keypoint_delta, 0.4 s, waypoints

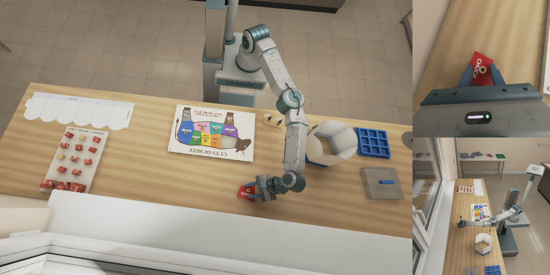R 197 937 74, -61 78 -9, -18 -2 98, 40. Base. Camera 1827, 0 94 34, 100 0 0

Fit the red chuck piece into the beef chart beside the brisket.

R501499501493500537506502459 B500500500
